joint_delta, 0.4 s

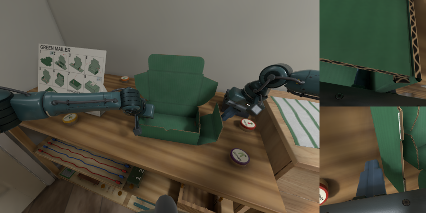R joints 106 58 -108 101 -75 63 -131, 502 -235 77, 19 33 -93, 15 92 36, 0. L joints 87 33 -97 103 51 -67 72, 557 87 25, 58 -9 -81, 15 99 0, 9. Torso joints 262. Base. Head 2 38. Camera 115 3 423, 79 3 -61, 4 -100 0

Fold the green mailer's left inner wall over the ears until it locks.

R456477475492481431473500 L493498496496486506507499 B500500500 E501500
